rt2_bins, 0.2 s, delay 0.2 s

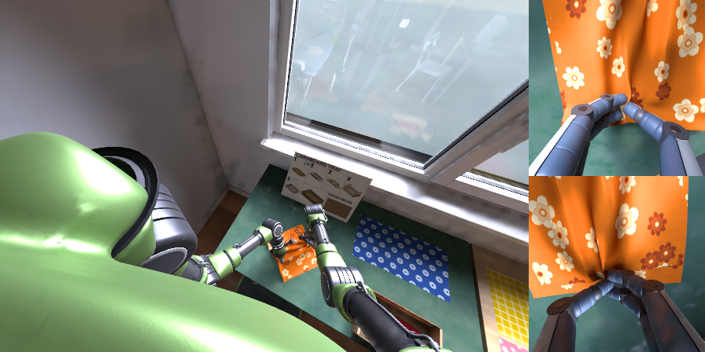R 431 -68 14, -3 5 -100, 67 74 2, 0, tips 0 -13 142, 12 -4 144, -12 -9 142. L 297 54 16, 5 -3 -100, -67 -74 -2, 0, tips 0 17 143, 12 5 144, -12 3 143. Base. Camera 96 33 1010, 50 25 -83, 45 -89 0

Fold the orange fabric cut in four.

0 128 128 136 129 127 128 255 128 128 128 128 128 128 128 128 128 129 128 136 130 127 128 255 128 128 128 128 128 128 128 128 128 128 128 128
